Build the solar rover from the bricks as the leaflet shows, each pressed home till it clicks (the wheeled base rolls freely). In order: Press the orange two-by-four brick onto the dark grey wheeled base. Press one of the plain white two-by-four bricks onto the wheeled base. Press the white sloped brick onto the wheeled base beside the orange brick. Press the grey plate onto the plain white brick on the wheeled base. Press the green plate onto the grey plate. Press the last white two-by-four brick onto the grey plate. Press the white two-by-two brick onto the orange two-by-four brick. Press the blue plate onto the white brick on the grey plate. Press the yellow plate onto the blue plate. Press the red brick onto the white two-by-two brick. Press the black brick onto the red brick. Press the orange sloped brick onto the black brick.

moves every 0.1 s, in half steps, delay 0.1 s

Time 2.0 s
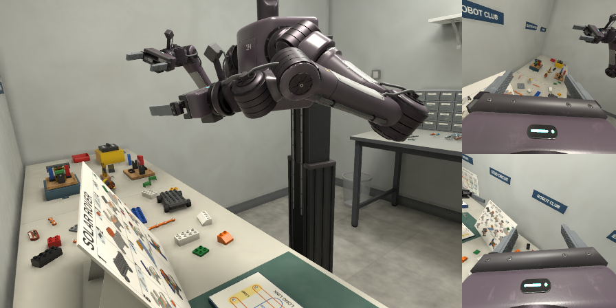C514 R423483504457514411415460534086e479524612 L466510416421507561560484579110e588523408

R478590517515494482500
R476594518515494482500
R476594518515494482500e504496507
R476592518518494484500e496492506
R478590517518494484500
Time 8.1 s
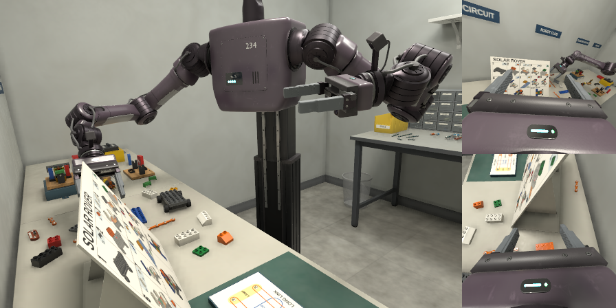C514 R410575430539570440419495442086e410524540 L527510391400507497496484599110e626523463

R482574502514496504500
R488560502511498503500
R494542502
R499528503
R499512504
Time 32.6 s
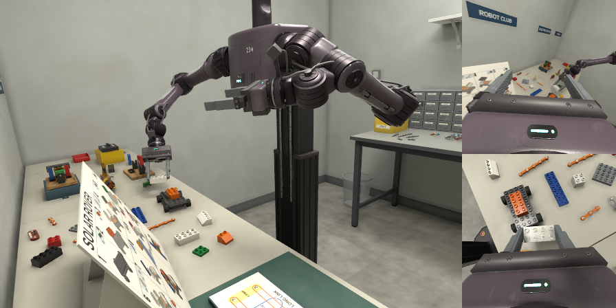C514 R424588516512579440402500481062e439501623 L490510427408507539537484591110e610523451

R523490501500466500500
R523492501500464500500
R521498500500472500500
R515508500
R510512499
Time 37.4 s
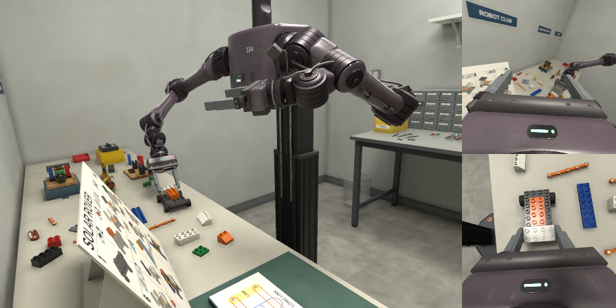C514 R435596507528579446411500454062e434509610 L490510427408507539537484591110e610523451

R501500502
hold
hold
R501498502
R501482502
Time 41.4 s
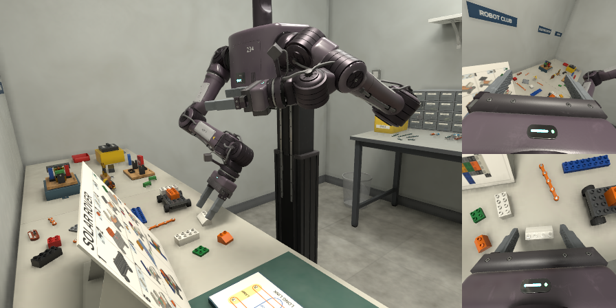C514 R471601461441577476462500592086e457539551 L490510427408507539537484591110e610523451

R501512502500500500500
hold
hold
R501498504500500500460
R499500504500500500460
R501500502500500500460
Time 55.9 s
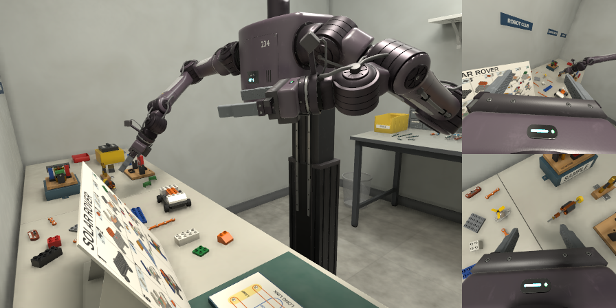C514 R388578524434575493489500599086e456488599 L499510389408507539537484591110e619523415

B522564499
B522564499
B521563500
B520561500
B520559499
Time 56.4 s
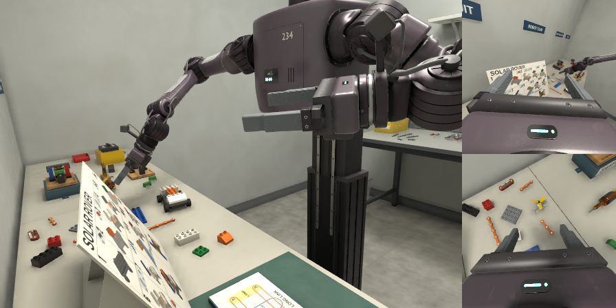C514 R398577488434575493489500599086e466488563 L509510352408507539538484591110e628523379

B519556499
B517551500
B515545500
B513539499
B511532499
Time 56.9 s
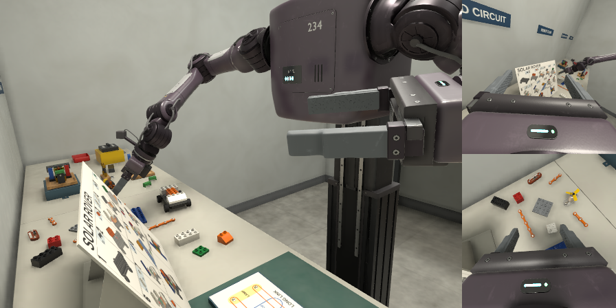C514 R406577459434574493490500599086e474488533 L517510322408507539538484591110e636523348

B509525500
B506517500
B503509500
hold
hold
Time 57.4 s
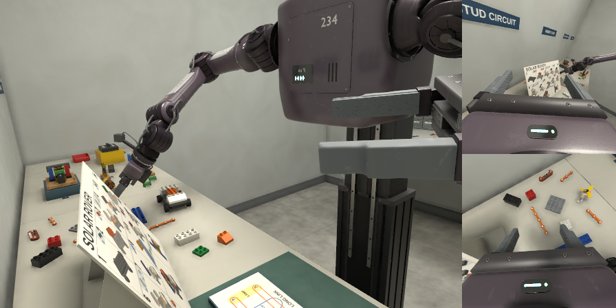C514 R409577449434574493490500599086e478488520 L519510312408507539538484591110e639523336

hold
hold
hold
hold
hold
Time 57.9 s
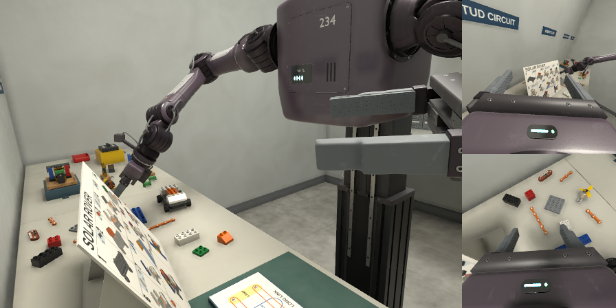C514 R408577449434575493490500599086e477488520 L519510313408507539538484591110e639523336

hold
hold
hold
hold
hold
R483504507500506500500
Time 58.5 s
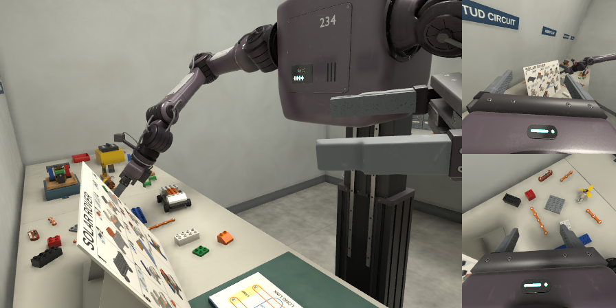C514 R408577449434575493490500599086e477488520 L519510313408507539538484591110e639523336

R461508515500514500500
R442514523500520500500
R429518529500524500500
R418522533501528502500
R412528534501532502500
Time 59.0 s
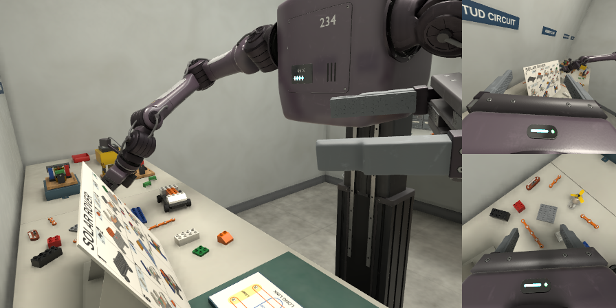C514 R394581455433575505507500600086e473493516 L519510313408507539538484591110e639523336

R416534533501532502500
R426538530501530502500
R443542525500526500500
R464542518500520500500
R482536510501510502500
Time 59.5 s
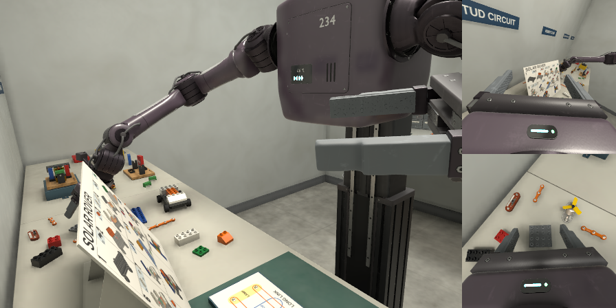C514 R373592462437574523534500594086e466506501 L519510313408507539538484591110e639523336

R497526503
R503512501
hold
hold
hold
R503508501498500501500
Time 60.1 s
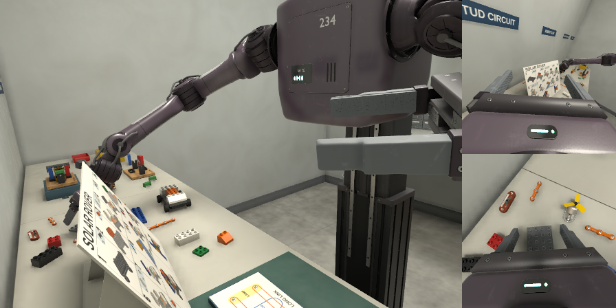C514 R372597463437574525536500593086e465509497 L519510313408507539538484591110e639523336

R503520501
R503530503
R503532501
R503526501
R502518499
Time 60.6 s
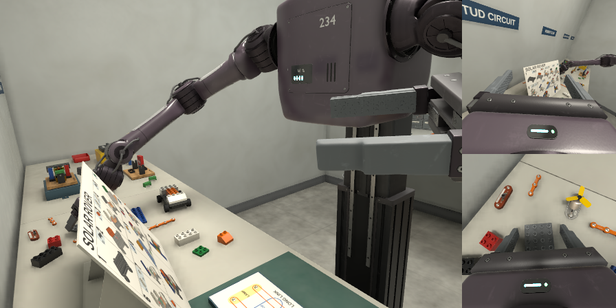C514 R372604464437574524536500593086e465512494 L519510313408507539538484591110e639523336

hold
R503504501
hold
hold
R503504501497498499460
R503504501497498499460
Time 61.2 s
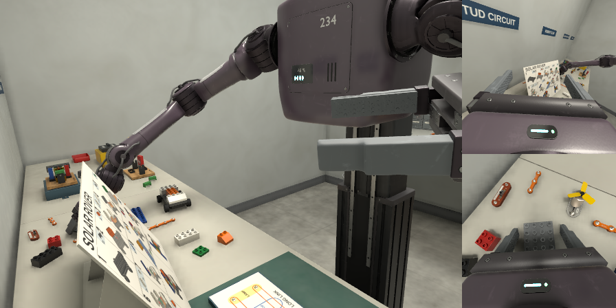C514 R372605463437574524536500593086e465513493 L519510313408507539538484591110e639523336

R503504501500500500460
hold
hold
R501504502497500499460
R501504504497500499490
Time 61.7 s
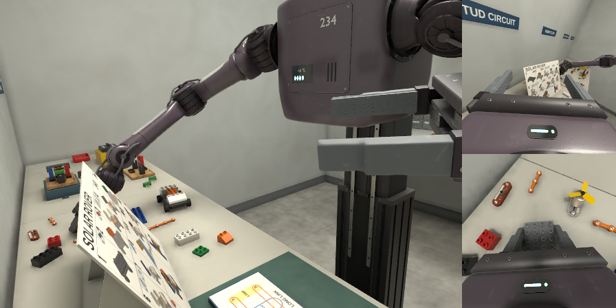C514 R372605463437573524536500593063e465513493 L519510313408507539538484591110e639523336

R501504504499500498490
R501504504499500498490
hold
Re511518503
Re518528505
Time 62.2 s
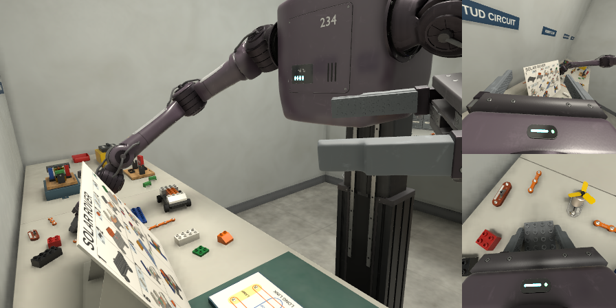C514 R372605463437574524536500593063e465513493 L519510313408507539538484591110e639523336

Re518528503
Re517526501
Re519528500
Re518528498
R503500501e516524499
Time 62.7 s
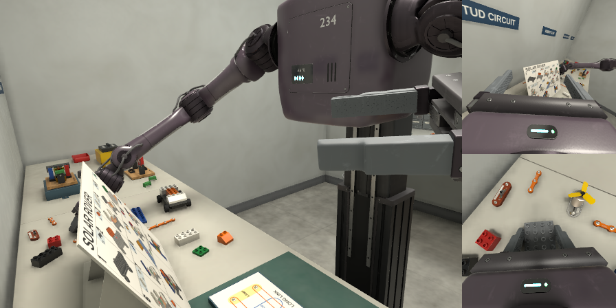C514 R372605463437574524536500593062e470520495 L519510313408507539538484591110e639523336

R505482503e514508510
R511458507501502502500
R529442520504512511500
R553442529508520518500
R574446539511526522500
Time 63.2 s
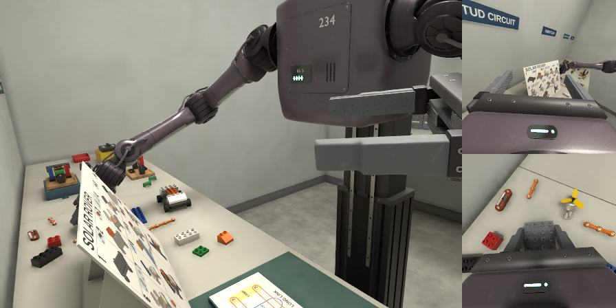C514 R375598465436571527539500592062e474520501 L518510313408507539538484591110e639523336

R586456546511528522500
R595466547512530517500
R599474548510530512500
R602478549504530505500
R604480549500530500500
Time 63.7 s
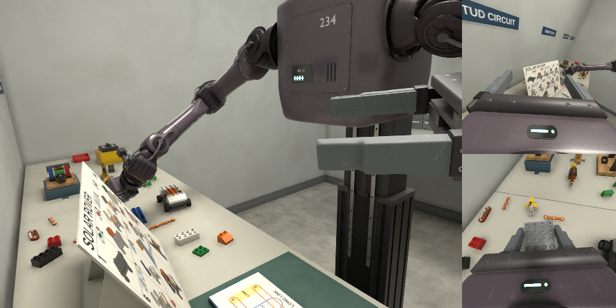C514 R398587477435557550561501579062e481514514 L519510313408507539538484591110e639523336

R603484545496530495500
R598486544491530490500
R598490544486530488500
R598494544483528487500
R586500540484526488500
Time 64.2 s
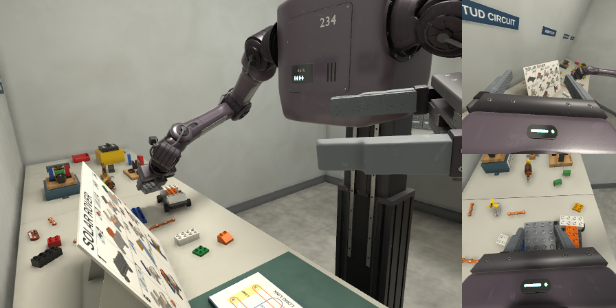C514 R426583488454564561580501560062e506524521 L519510313408507539538484591110e639523336

R571510532486522490500
R544518519491512492500
R520522510
R506516504500502500500
hold
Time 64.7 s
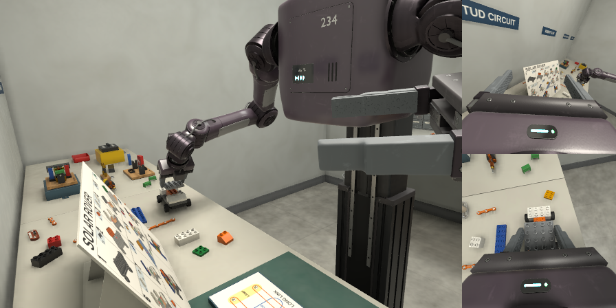C514 R441586495468574559588500547062e526530520 L519510313408507539538484591110e639523335

hold
hold
hold
hold
hold
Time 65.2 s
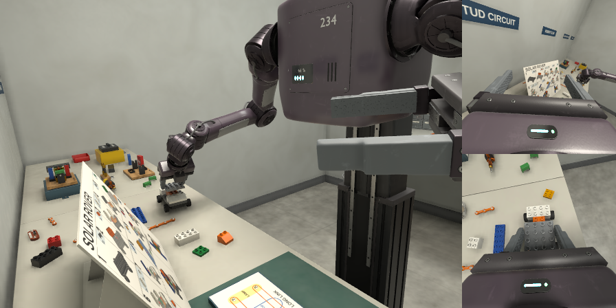C514 R441587495469574560589500546062e525529520 L519510313408507539538484591110e639523335

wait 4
R492498515508498504500
R486496530518498509500
R482496537523500512500
R481498540523500512500
R482500537523500512500
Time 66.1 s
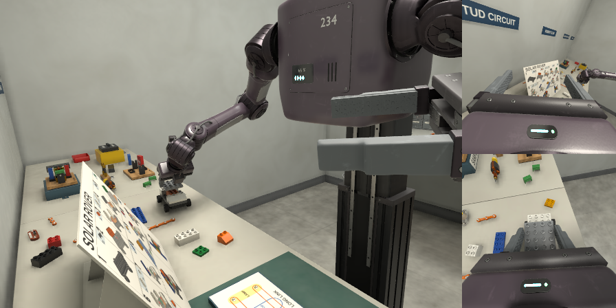C514 R439586500464565567588500547062e516522525 L519510313408507539538484591110e639523335

R486502530520500510500
R493506519
R499510509503500501500
R501510504
R501508502
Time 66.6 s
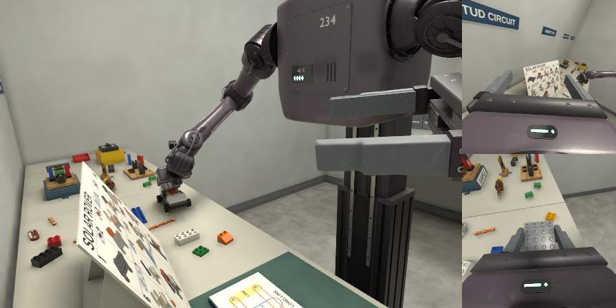C514 R435588507460552575588500547062e505514527 L519510313408507539538484591110e639523336

hold
R501500502
R501500504
R501500504
R499500504
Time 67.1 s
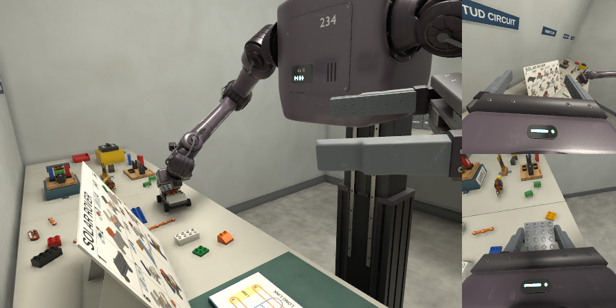C514 R435589508460552575588500547062e504514527 L519510313408507539538484591110e639523336

R499504504497500499500
R497508503486500494500
R497512503472500486500
R497512505467500483500
R501510508470500486500
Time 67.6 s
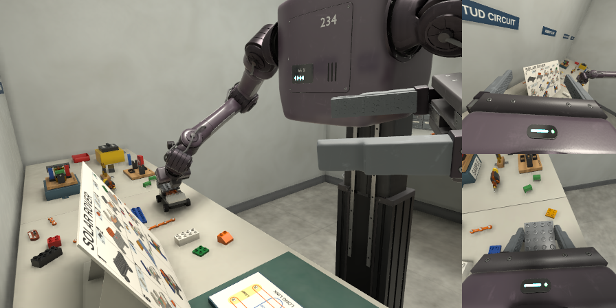C514 R434591508463562569588499547062e512518527 L519510313408507539538484591110e639523335

R502512508482498491500
R502516506
R500526506
R500534506497498497500
R500532506
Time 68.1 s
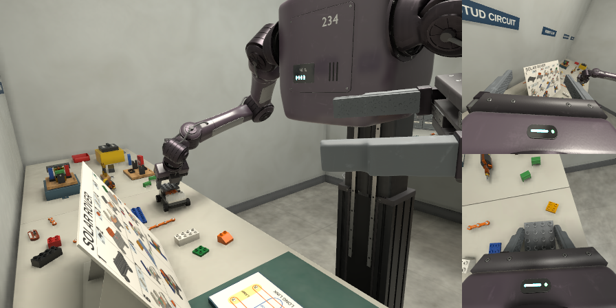C514 R434592509467573560588500548063e522525523 L519510312408507539538484591110e639523335

R501528504494500496500
R503516501497500497500
R504504501499500498500
R504502501
hold
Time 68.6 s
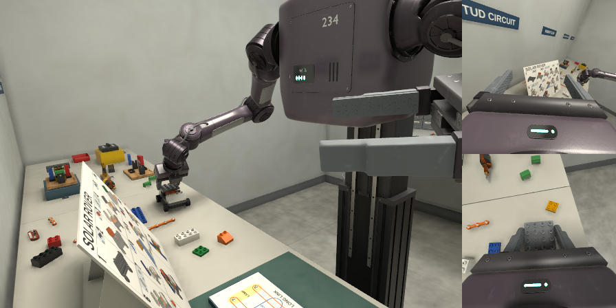C514 R434593509467573560588500548063e523526523 L519510313408507539538484591110e639523335

R504500501
R503500501500500500500
hold
hold
hold
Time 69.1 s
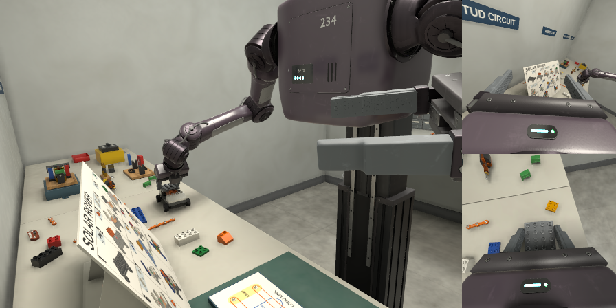C514 R434593509467573559588500548063e523526523 L519510313408507539538484591110e639523335

hold
R503500501500500500511
hold
hold
hold
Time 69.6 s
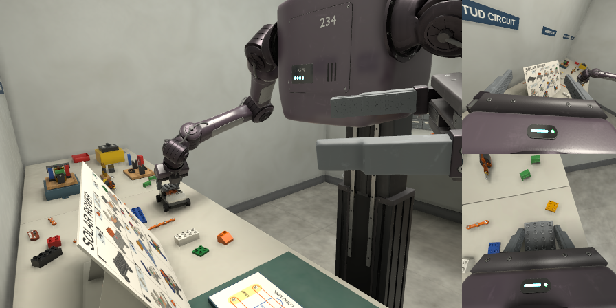C514 R434593509467573560588500548063e523526523 L519510313408507539538484591110e639523335

hold
hold
R500494500
R500476500
R501458496500498500500
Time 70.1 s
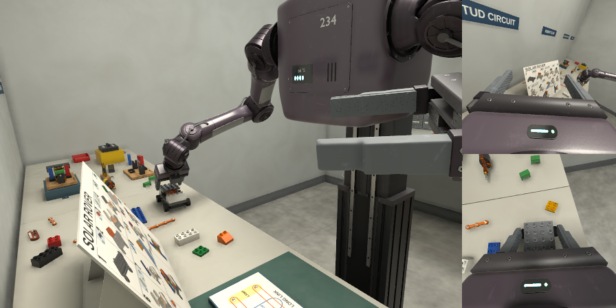C514 R434592509468573560588500548074e523526523 L519510313408507539538484591110e639523335

R502450479500488500500
R502452460498476501500
R501466445500468500500
R498482435499464498500
R497492432499464498500
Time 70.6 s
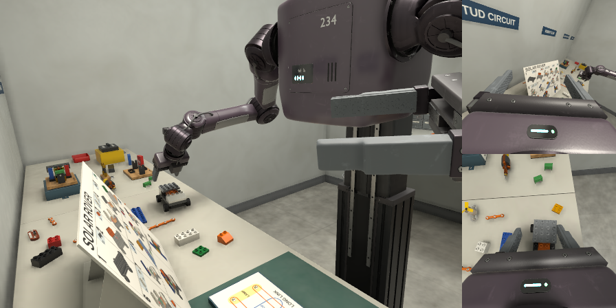C514 R434581501458574553579500561074e527526522 L519510313408507539538484591110e639523335

R499498431498464501500
R499500431498464501500
R501502430499464498500e451456524
R503504432499464498500e445452518
R507504431500462500500e435442514
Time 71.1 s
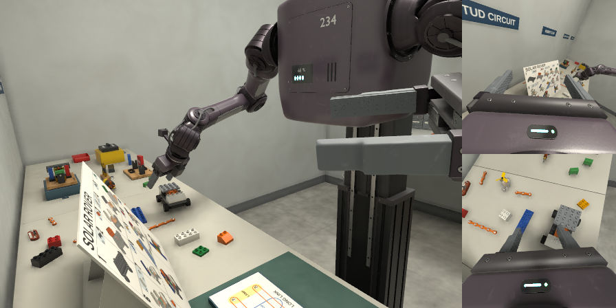C514 R433580481443574536553500585074e517515529 L519510313408507539538484591110e639523335

R509504430498462501500e427436509
R513506429497462499500e422438498
R517506429499462498500
R522504432499464498500
R525504435499464498500
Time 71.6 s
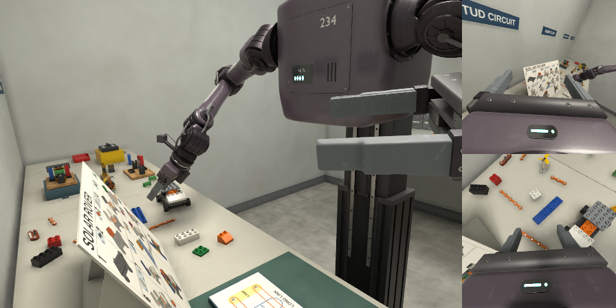C514 R436582461435575513519500598074e496499530 L519510313408507539538484591110e639523335

R530506438497462499500
R535506440498462501500
R541506443500464500500
R545504444500464500500
R547506445499462498500
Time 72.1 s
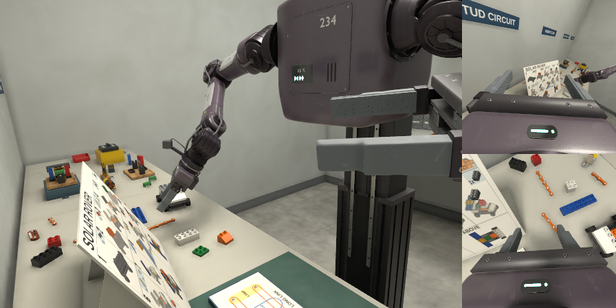C514 R444584444435576490485500599074e488496527 L519510313408507539538484591110e639523336

R551506448499462498500
R552508452500462500500
R554510453500462500500
R555510455500464500500
R555516455499464498500
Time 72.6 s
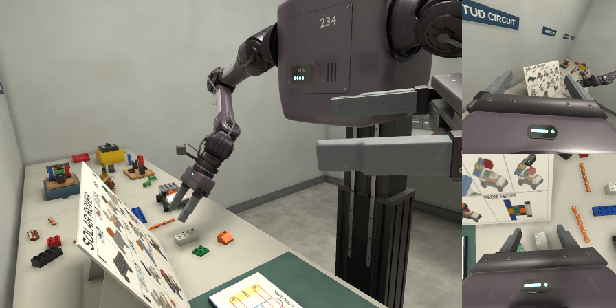C514 R458586429444576468451500587074e491502526 L519510313408507539538484591110e639523335

R551522456499464498500
R543532465500464500500
R536540474500468500500
R520538485500480500500
R507528496
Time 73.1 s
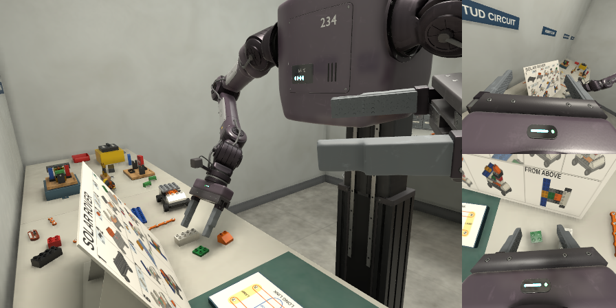C514 R471593418458577452425500566074e494510525 L519510313408507539538484591110e639523335

R503514501
hold
hold
hold
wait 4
R502516499500498500480
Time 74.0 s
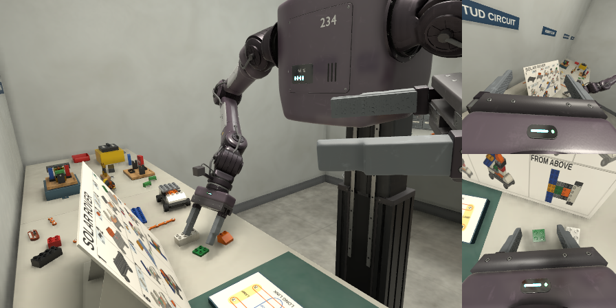C514 R471597418459577451423500564074e495512524 L519510313408507539538484591110e639523335

R503532497
R504534499500498500500
R503528501
R501516502
hold
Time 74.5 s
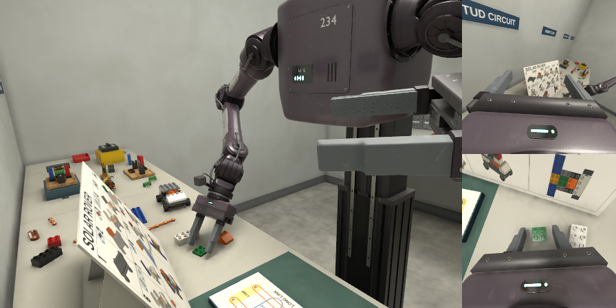C514 R472604417460577450422500563054e498517522 L519510313408507539538484591110e639523335

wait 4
R501500502500500500460
R501500502500500500460
R501498502500500500460
hold
R501500502498500501460
R501500502498500501468
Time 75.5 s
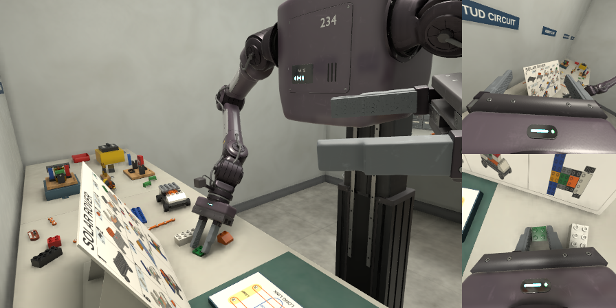C514 R472605417460577450422500563031e498517522 L519510313408507539538484591110e639523335

R503500501
hold
R501490502
R501470504
R495454518500502500500
R488448542500506500500
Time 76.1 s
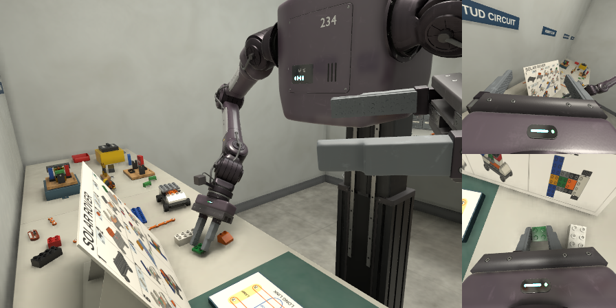C514 R472602417460576450422500563030e497515523 L519510313408507539538484591110e639523335

R481452565500510500500
R474458582500512500500
R473468593500512500500
R472476595500514500500
R470482598501514502500
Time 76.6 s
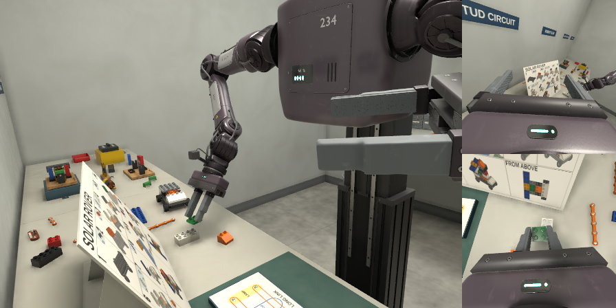C514 R466590436456577453428501569030e484486526 L519510313408507539538484591110e639523335

R469482600501512502500
R469484600500512500500
R469484600500514500500
R471486600501514502500
R471486600501514502500
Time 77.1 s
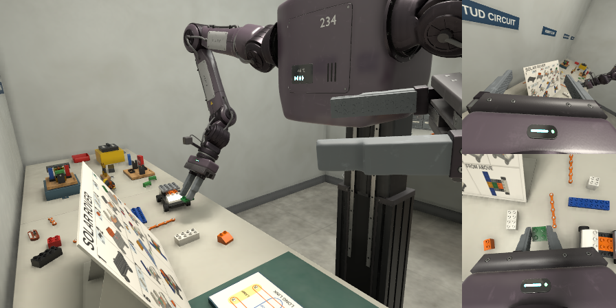C514 R458585463451577459437501578030e475463515 L519510313408507539538484591110e639523336

R471484600501512502500e491472478
R471484600500512500500e492478482
R473488599500512500500e497488490
R472492595501512502500
R477498585501512502500
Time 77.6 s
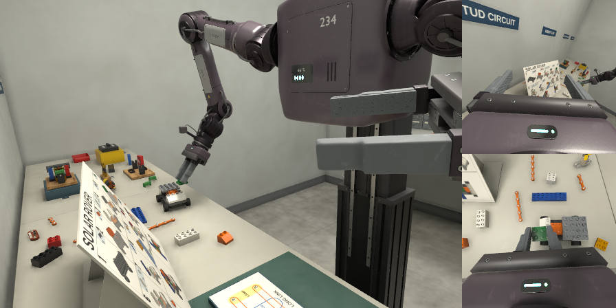C514 R449581491446577465447501585030e473455511 L519510313408507539538484591110e639523336

R481506571500510500500
R488514548500506500500
R495520523
R500518506
R503508501
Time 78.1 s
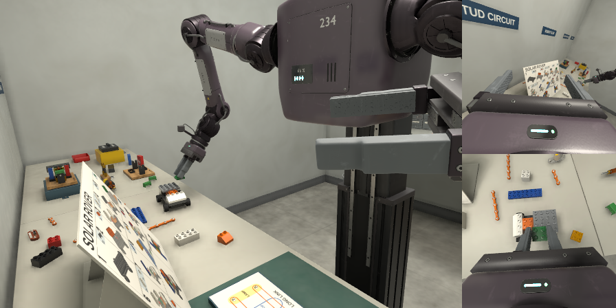C514 R444584507443576469453501588030e474459514 L519510313408507539538484591110e639523335

hold
hold
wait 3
R504498499
hold
hold
